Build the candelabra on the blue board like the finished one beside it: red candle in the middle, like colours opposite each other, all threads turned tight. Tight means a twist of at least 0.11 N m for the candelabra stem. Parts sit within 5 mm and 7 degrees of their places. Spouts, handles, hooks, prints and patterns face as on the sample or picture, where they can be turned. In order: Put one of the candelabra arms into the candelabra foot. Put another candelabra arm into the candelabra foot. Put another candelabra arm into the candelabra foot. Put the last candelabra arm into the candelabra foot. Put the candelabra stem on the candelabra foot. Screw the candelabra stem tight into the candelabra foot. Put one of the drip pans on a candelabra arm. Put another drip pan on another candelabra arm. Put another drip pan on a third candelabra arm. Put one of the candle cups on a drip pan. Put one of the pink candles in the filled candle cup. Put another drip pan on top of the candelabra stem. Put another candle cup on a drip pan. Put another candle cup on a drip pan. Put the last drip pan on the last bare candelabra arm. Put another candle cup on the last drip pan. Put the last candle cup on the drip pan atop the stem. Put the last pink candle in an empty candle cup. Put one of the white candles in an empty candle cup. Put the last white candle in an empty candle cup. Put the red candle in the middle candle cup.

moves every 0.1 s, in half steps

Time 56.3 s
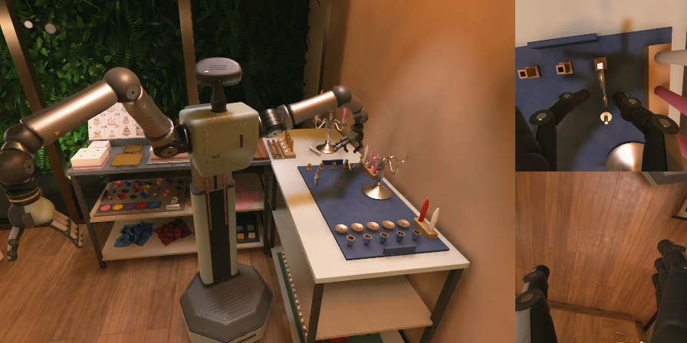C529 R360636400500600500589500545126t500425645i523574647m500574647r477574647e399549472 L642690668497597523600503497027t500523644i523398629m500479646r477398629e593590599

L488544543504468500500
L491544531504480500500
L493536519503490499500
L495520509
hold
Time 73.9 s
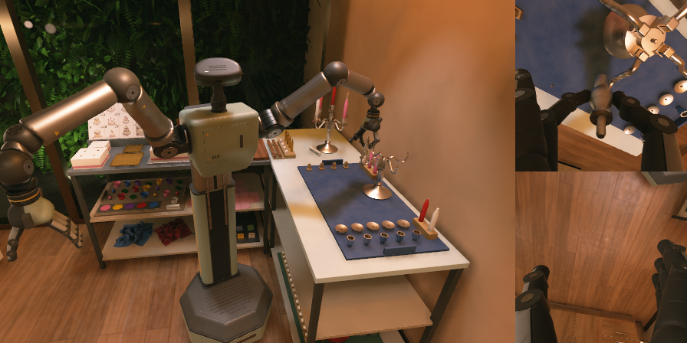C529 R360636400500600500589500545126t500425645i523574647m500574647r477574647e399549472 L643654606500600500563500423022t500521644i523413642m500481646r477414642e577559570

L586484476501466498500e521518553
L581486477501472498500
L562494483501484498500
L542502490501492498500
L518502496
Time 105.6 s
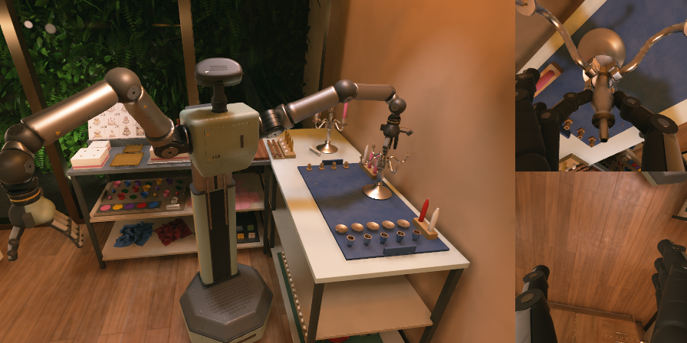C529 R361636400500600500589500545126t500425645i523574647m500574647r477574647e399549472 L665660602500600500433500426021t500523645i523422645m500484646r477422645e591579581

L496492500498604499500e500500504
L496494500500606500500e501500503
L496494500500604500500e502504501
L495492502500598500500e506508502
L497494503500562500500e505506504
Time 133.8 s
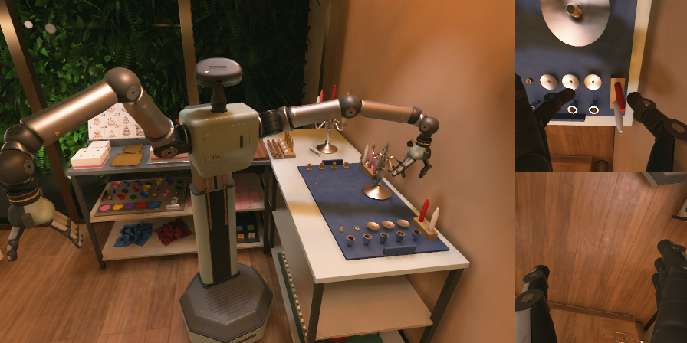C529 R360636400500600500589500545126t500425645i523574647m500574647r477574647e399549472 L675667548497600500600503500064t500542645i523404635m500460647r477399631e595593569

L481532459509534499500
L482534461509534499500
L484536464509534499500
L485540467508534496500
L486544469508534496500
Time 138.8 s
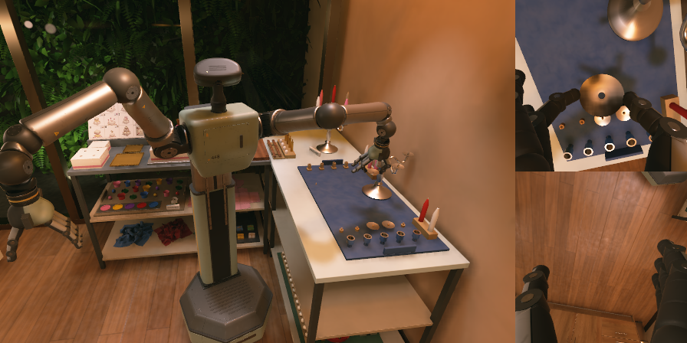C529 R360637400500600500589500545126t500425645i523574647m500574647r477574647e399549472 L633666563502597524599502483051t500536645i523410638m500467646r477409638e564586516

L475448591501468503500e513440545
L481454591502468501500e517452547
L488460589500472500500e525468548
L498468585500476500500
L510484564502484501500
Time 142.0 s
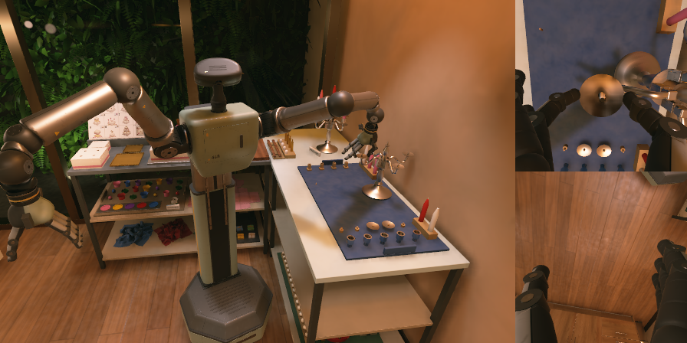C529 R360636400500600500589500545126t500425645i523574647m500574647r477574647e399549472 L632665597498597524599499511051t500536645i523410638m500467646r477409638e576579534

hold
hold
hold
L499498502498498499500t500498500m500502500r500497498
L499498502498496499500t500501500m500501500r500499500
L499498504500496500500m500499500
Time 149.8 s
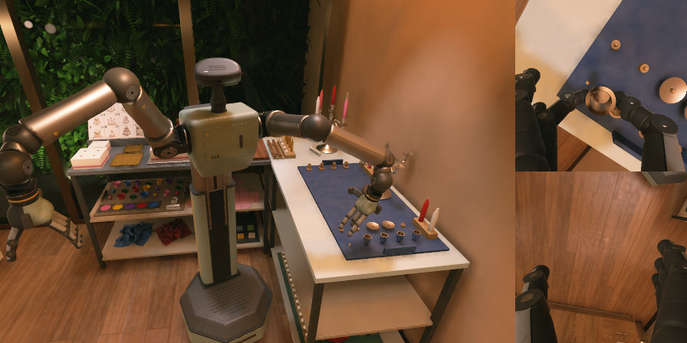C529 R360637400500600500589500545126t500425645i523574647m500574647r477574647e399549472 L603695502483597518578502562025t500522645i523422645m500480646r477422645e549592505

L546444554502536501500e517476517
L548446554500536500500e518474520
L547448556500536500500e518474520
L549450557500536500500e518474522
L550452559500536500500
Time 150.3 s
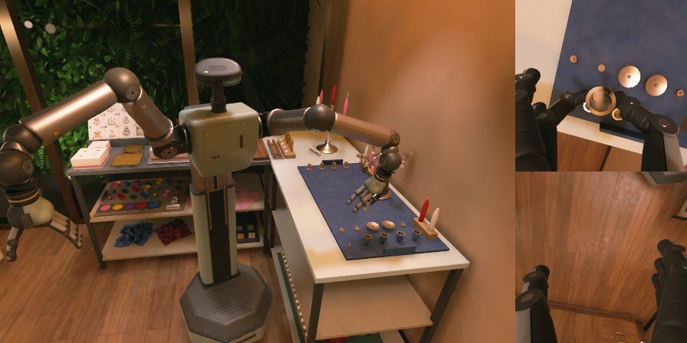C529 R360637400500600500589500545126t500425645i523574647m500574647r477574647e399549472 L616680516490597523595502532025t500522645i523422645m500480646r477422645e553585510

L550454559500536500500
L552456560500536500500e522484521
L550458559500536500500e523482524
L552456560500536500500e524490522
L554458561500536500500
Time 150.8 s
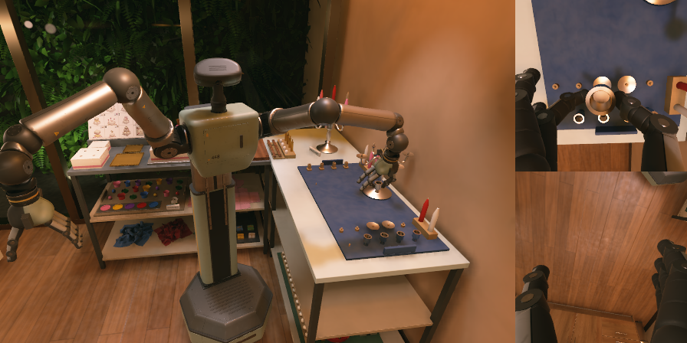C529 R360637400500600500589500545126t500425645i523574647m500574647r477574647e399549472 L631668532498597525600503498025t500522645i523422645m500480646r477422645e558581515

L552460562500536500500
L553462563501536498500
L553462563501536498500e527486531
L553462563500536500500e532482540
L553464563500536500500e536490541
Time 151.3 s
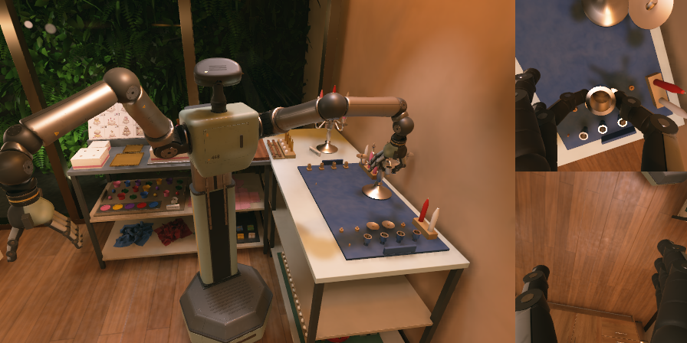C529 R360636400500600500589500545126t500425645i523574647m500574647r477574647e399549472 L647658548507597524593503464025t500522645i523422645m500480646r477422645e567578523

L555466565500536500500
L553468563500534500500
L555470563500530500500
L547480556500522500500e534492558
L534490540e522492544
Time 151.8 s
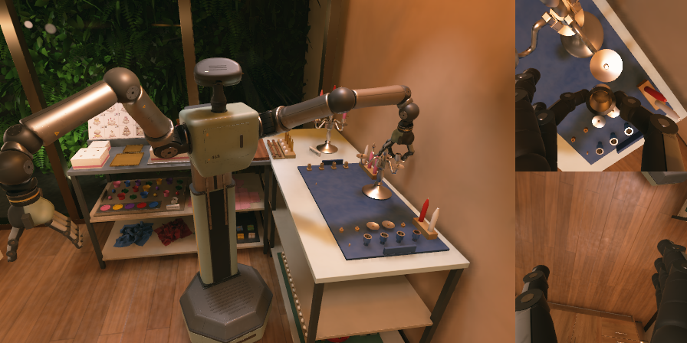C529 R360636400500600500589500545126t500425645i523574647m500574647r477574647e399549472 L662650565513597522579503438025t500522645i523422645m500480646r477422645e578576538

L519494524501504498500e514496526
hold
hold
hold
hold
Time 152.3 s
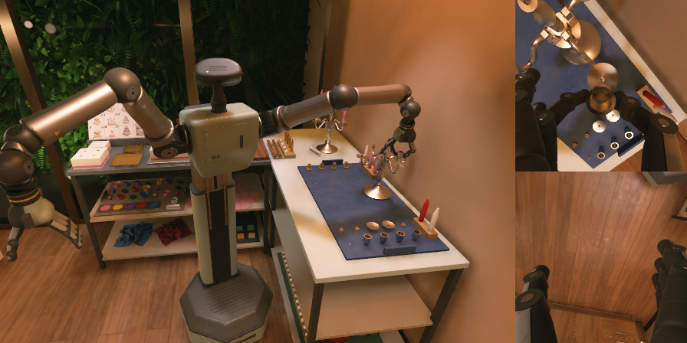C529 R360636400500600500589500545126t500425645i523574647m500574647r477574647e399549472 L665649567514597522578503437025t500522645i523422645m500480646r477422645e579576542

L499500504
hold
L506502507504500501500
L511504511508500501500
L509510510508500501500
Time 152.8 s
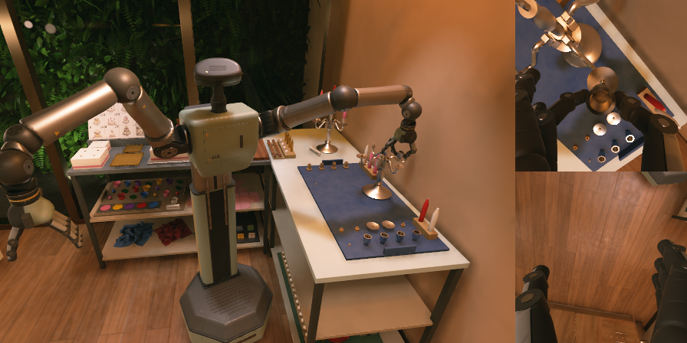C529 R360636400500600500589500545126t500425645i523574647m500574647r477574647e399549472 L666650569514596525578505437025t500522645i523422645m500480646r477422645e581577542

L506516507508500501500
L501516503
L499512502
L497510501
L497512503
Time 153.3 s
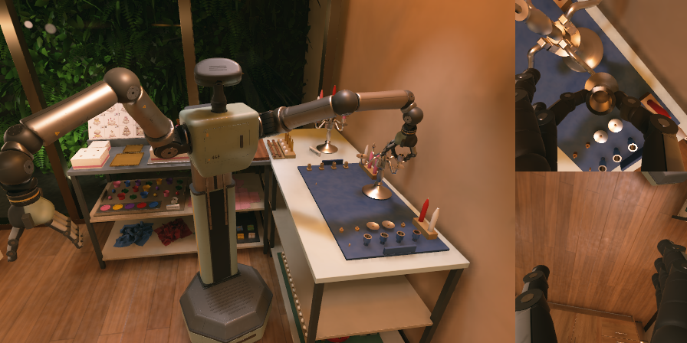C529 R360636400500600500589500545126t500425645i523574647m500574647r477574647e399549472 L668654569513595528578508437025t500522645i523422645m500480646r477422645e582581541

L497514503
L497514501
L497514501
L497514503
L497510503
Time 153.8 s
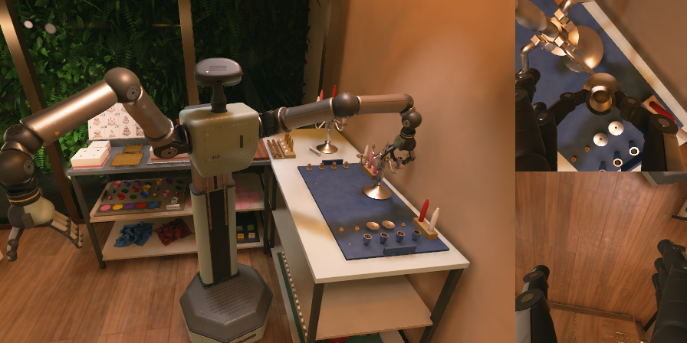C529 R360636400500600500589500545126t500425645i523574647m500574647r477574647e399549472 L667659569513595528578508438025t500522645i523422645m500480646r477422645e582583540

L499502502
hold
hold
L499500502500496500500t500492498m500512496
L499500502500494500500t500497499m500504499
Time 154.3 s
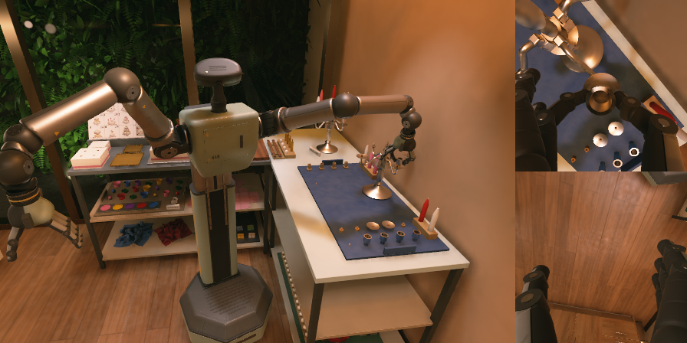C529 R360636400500600500589500545126t500425645i523574647m500574647r477574647e399549472 L667659569513595528578508438025t500522645i523422645m500479646r477422645e582583540

Lt500501500m500499500
hold
Lt500501500
L497498503t500501500m500499500
L497486503t500503500m500498500
L497474501t500508500i500492496m500493500r500492496
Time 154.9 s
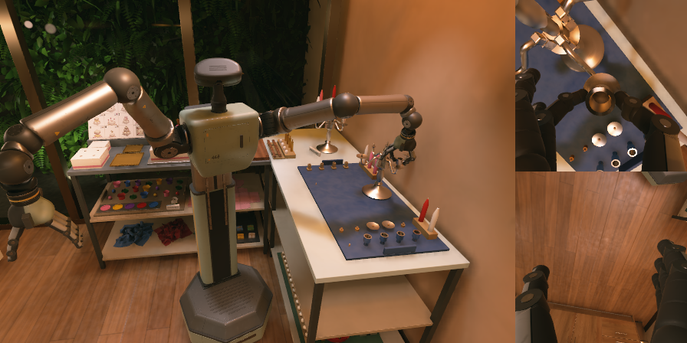C529 R360636400500600500589500545126t500425645i523574647m500574647r477574647e399549472 L667658569512595528579508440030t500525645i523422645m500477647r477422645e582583541

L497464501i500484491r500486492
L499454504t500501500i500483490m500499500r500482488
L498438512497498501500t500498500i500485490m500502500r500487491
L499426525497494503500i500490492r500490493
L502436552495492502500i500494495r500494496
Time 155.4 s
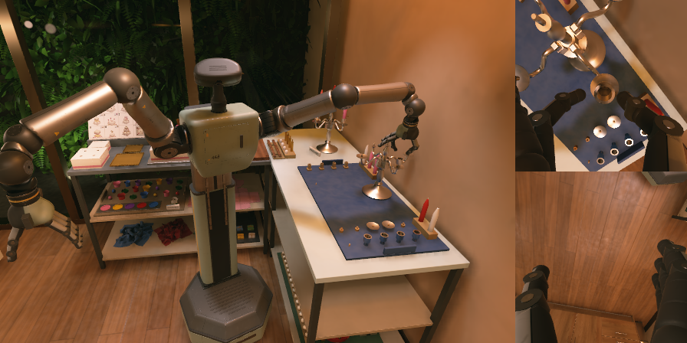C529 R360637400500600500589500545126t500425645i523574647m500574647r477574647e399549472 L668644571511596528580508441037t500528645i523402633m500474647r477402633e582575549

L505454579492490504500i500496497r500496496
L506478594492490505500r500498498
L506498598492490504500i500499499r500498498
L508516599492488504500
L507526596492488504500
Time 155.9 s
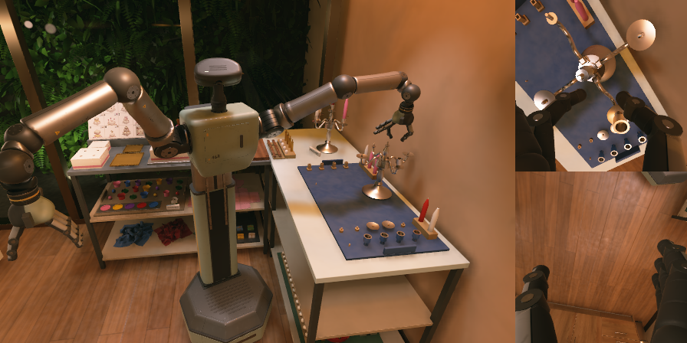C529 R360636400500600500589500545126t500425645i523574647m500574647r477574647e399549472 L670639596505598521586507449036t500528645i523398630m500474647r477400631e587573574

L505534596493488502500
L504538593493488502500r500497497
L505544589491488501500
L506550588491490501500
L505554583493490502500
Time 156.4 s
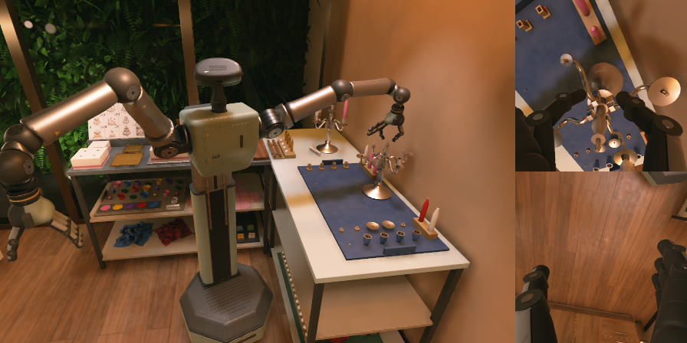C529 R360636400500600500589500545126t500425645i523574647m500574647r477574647e399549472 L672650621501599513591505458036t500528645i523398629m500474647r477399631e591584597

L505560579493488502500
L503564572493488502500
L503570567494490500500
L502574556494490500500
L503574544494492500500
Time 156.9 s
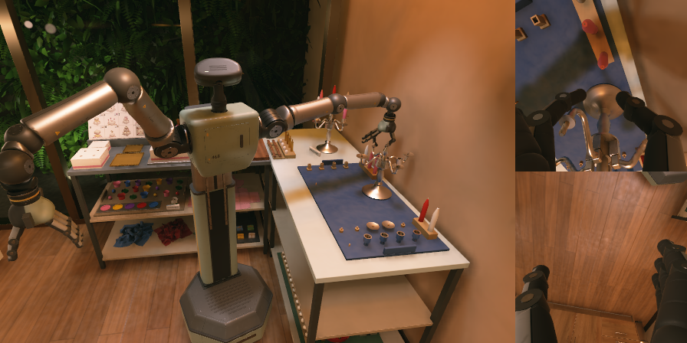C529 R360636400500600500589500545126t500425645i523574647m500574647r477574647e399549472 L674669641498600505595504468036t500528645i523398629m500474647r477399631e592605614

L500560528496494499500
L499540515
L499516504
L496502500
hold
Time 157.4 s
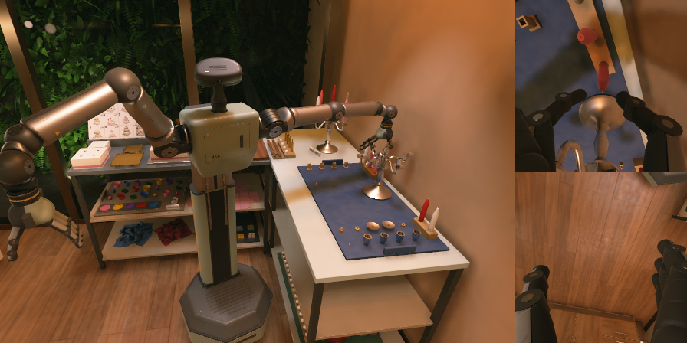C529 R360636400500600500589500545126t500425645i523574647m500574647r477574647e399549472 L674679644498600504596503471036t500528645i523398629m500474647r477399631e592613616

hold
hold
hold
hold
L494496500
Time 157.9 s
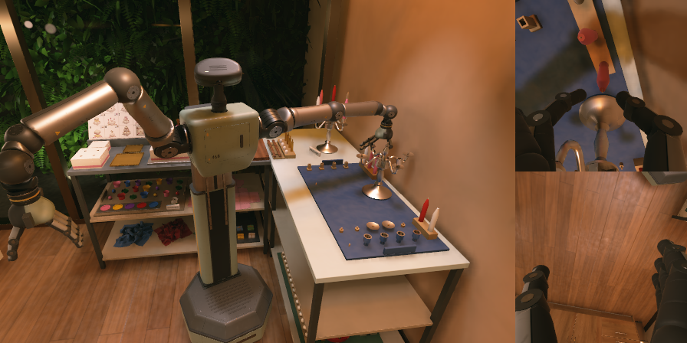C529 R360636400500600500589500545126t500425645i523574647m500574647r477574647e399549472 L674679644498600504596503471036t500528645i523398629m500474647r477399631e592613616

hold
hold
hold
L499514502
L499530502
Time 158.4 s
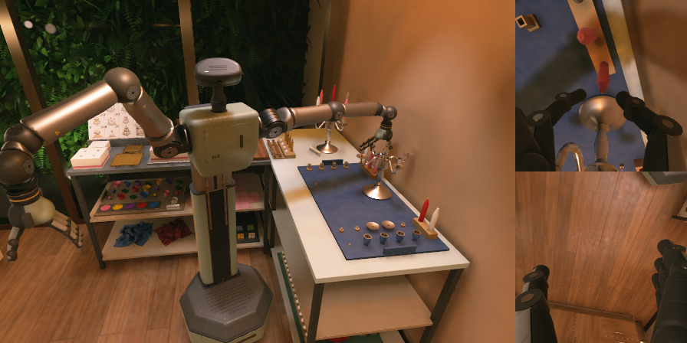C529 R360636400500600500589500545126t500425645i523574647m500574647r477574647e399549472 L674681644498600504596503471036t500528645i523398629m500474647r477399631e592613615

L499538504
L499540504
L497538501
L497532501
L497528501
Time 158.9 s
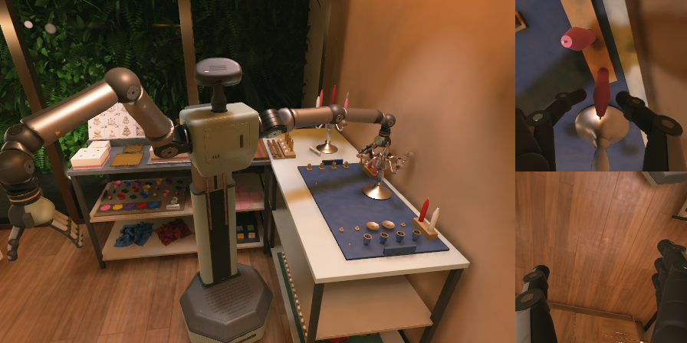C529 R360636400500600500589500545126t500425645i523574647m500574647r477574647e399549472 L675692645498600504596503471036t500528645i523398629m500474647r477399631e593616614

L497524501502500501500t500499500m500502500r500498498
L497520501t500495500m500505500
L497516501t500492500m500508500
L497508501t500489500m500510500
Lt500497500m500502500
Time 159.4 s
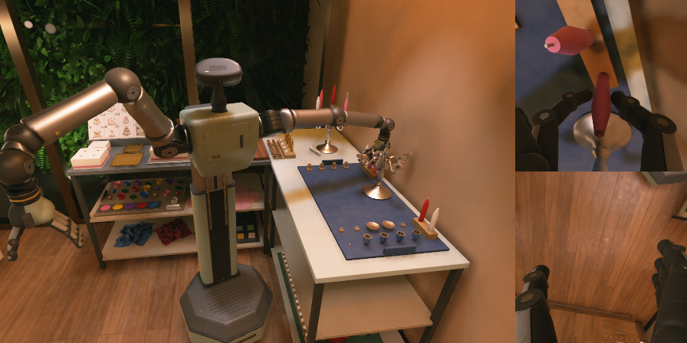C529 R360636400500600500589500545126t500425645i523574647m500574647r477574647e399549472 L675697645498600505596503471020t500520645i523398629m500482647r477400632e593618612

Lt500494498i500502502m500510497r500498499
Lt500486495i500506505m500522491r500501501
Lt500479490m500532483r500504504
Lt500478490i500506505m500531483r500506505
Lt500478490i500506505m500531483r500506505
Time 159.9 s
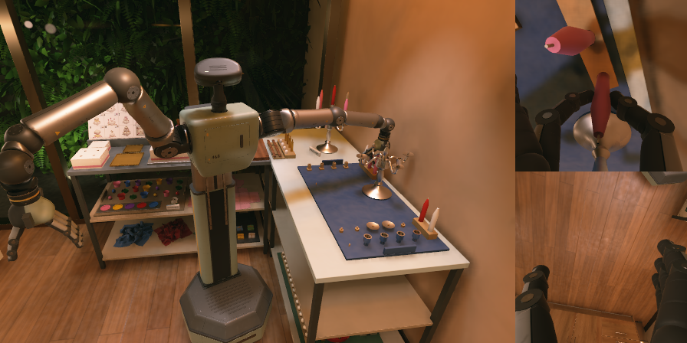C529 R360636400500600500589500545126t500425645i523574647m500574647r477574647e399549472 L675697645498600505596503471014t500518644i523404635m500485646r477404635e593618612

Li500507505r500506505
L497494501i500507505r500506504
Re500500500 L498480499i500506504e500486500
L496466499i500506504r500503502
L496456499r500504503
